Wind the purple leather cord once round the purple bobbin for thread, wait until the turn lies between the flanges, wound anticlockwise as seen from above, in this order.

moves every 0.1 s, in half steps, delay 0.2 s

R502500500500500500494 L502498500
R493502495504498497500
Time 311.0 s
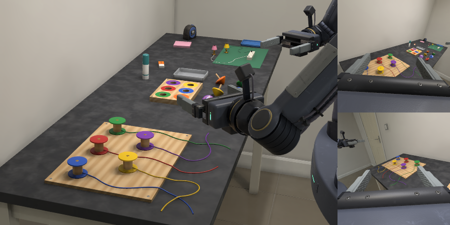C523 R583609641419507442443508581110e643537639 L522598512455507589589497545110e598535470

R478506490509498492479
R458514482515496485500
R444522474521494480460
R435530470524494477500
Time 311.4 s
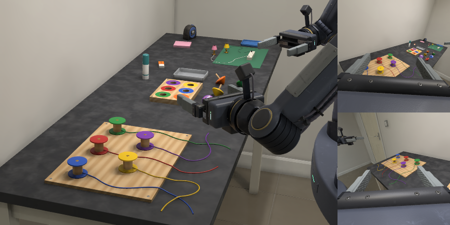C523 R580610640420512441442507581105e643537638 L522598512455507589589497545110e598535470

R431536468526494475468
R433540470525494473500
R434544472527492472480
R438550473527492472500 L502500500
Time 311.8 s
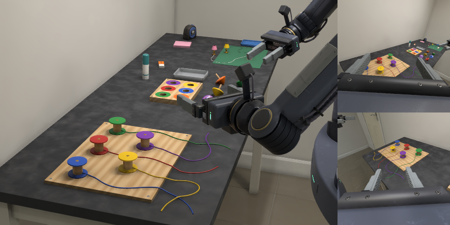C523 R566617634427535441439504579051e641534634 L522598512455507589589497545110e598535470

R442554474528494474493
R444560476528494474500
R449562477528492474500
R453566480528492474500
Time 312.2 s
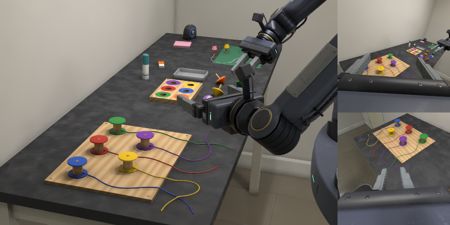C523 R553628628439559447435501576030e639536637 L522598512455507589589497545110e598535470

R457570480528494474500
R462568483526494475500
R469570486526494475500
R478560490523496479500
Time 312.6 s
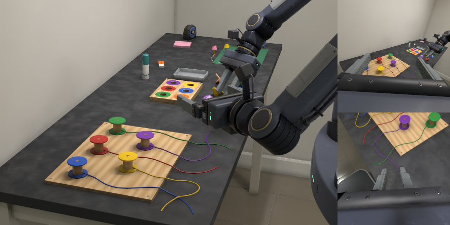C523 R543642624455578456430500572030e628541646 L522598512455507589589497545110e598535470

R486546492517496484500
R493526495511498492500
hold
hold
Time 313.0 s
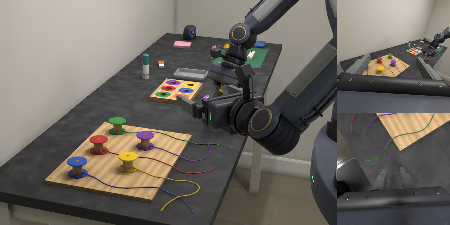C523 R538654622468589467428500569030e613545645 L522598512455507589589497545110e598535470

R502498502500500500500 L502498500
hold
R502500500500500500492
R497508493
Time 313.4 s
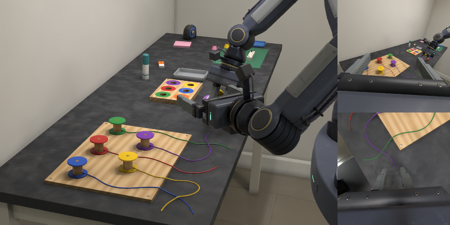C523 R538654622468589467428500569030e611545645 L522598512455507589589497545110e598535470

R489522484
R479538477500500498500
R477550476
R479554477
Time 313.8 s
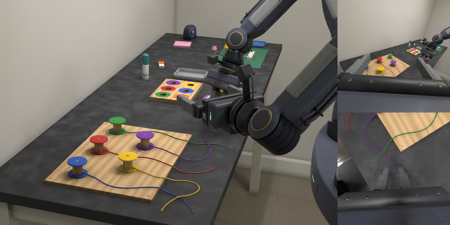C523 R537657620468589467428500569022e608546645 L522598512455507589589497545110e598535470

R487548484
R494536491
R497526494
R500514498
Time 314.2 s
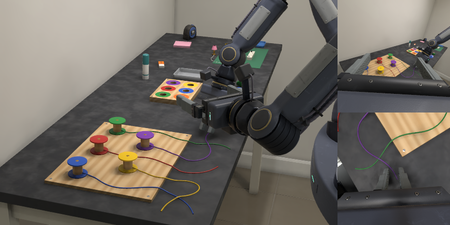C523 R533667616469589467428501569022e597553646 L521598512455507589589497545110e598535470

hold
R500504500500500500478
hold
hold
hold
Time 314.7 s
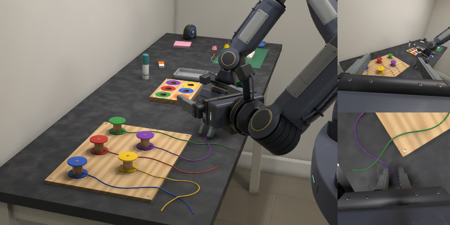C523 R532670615469589467428500569022e595555647 L522598512455507589589497545110e598535470

hold
hold
hold
R501498496
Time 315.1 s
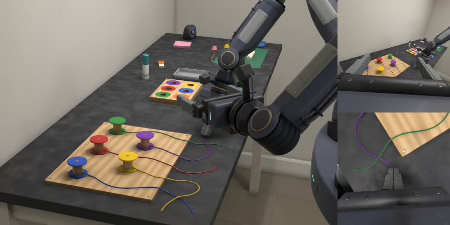C523 R532670616469589467428500569000e595555647 L522598512455507589589497545110e598535470

R499488496
R493474497e510490498
R485462499
R485470499
R493484497
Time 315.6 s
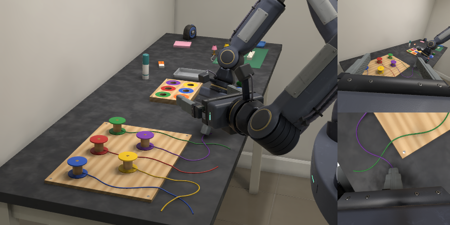C523 R531669615469589467428500569000e596554646 L521598512455507589589497545110e598535470

hold
R502498500
hold
hold
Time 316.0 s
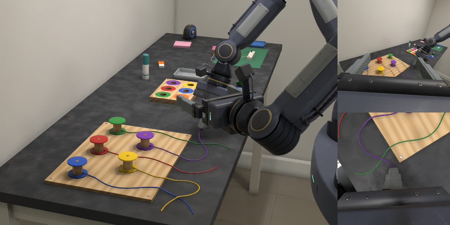C523 R529664615469589467428500569000e597552645 L522598512455507589589497545110e598534470

hold
hold
hold
hold
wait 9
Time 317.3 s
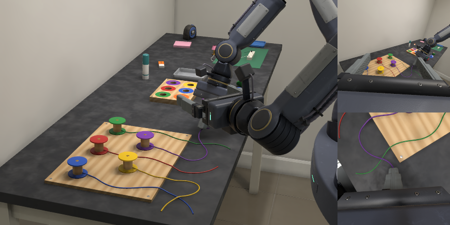C523 R529664615469589467428500569000e597552645 L522598512455507589589497545110e598534470

hold
hold
hold
hold
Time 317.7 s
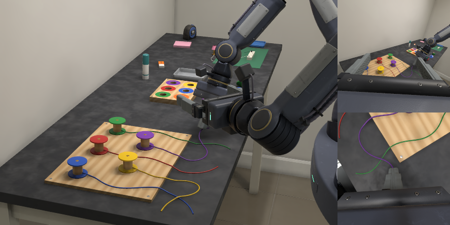C523 R529664615469589467428500569000e597552645 L522598512455507589589497545110e598534470

hold
hold
hold
hold
hold
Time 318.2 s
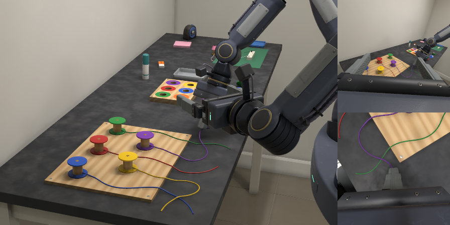C523 R529664615469589467428500569000e597552645 L522598512455507589589497545110e598534470

hold
hold
hold
hold
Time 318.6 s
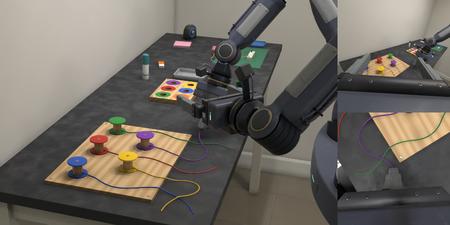C523 R529664615469589467428500569000e597552645 L522598512455507589589497545110e598534470

hold
hold
hold
R481492496
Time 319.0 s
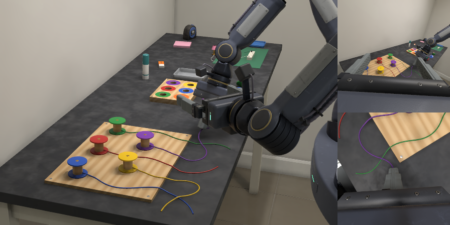C523 R529664615469589467428500569000e597552645 L522598512455507589589497545110e598534470

R456486492
R426482488500502500500
R408484485498508502500
R397490483498512502500
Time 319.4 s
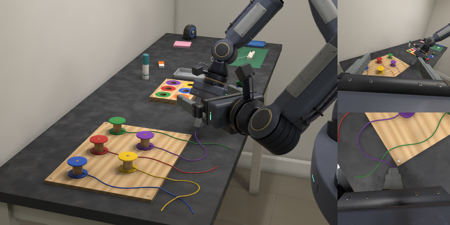C523 R526663614469589467428500569000e595552644 L522598512455507589589497545110e598534470

R391496484496514503500
R389498483497516505500
R391498484497518507500
R392496476496516509500e445548468
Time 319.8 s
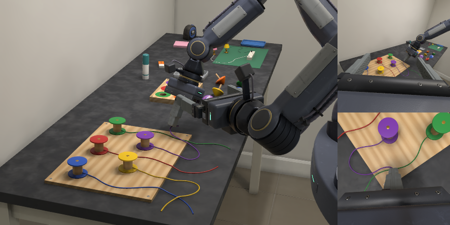C523 R504661611466589468433501574000e583558637 L522598512455507589589497545110e598534470

R396496469494514509500e447552467
R410496446494510509500e449546457
R432496423496506509500e457532447
R463498403497500507500e471516444
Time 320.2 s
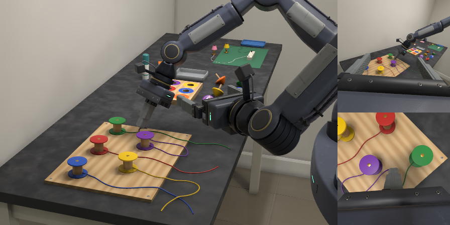C523 R481661606459586469441501581000e571567630 L522598512455507589589497545110e598535470

R496498395499496504500e484500448
R535498406500492502500
R564498418502492500500
R587498447504494497500
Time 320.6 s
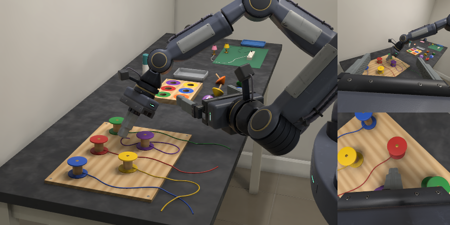C523 R472661588455583468442500581000e564571619 L521598512455507589589497545110e598535470

R603498472503496495500
R602498513503498495500
R597500547503502495500
R574500577501508496500
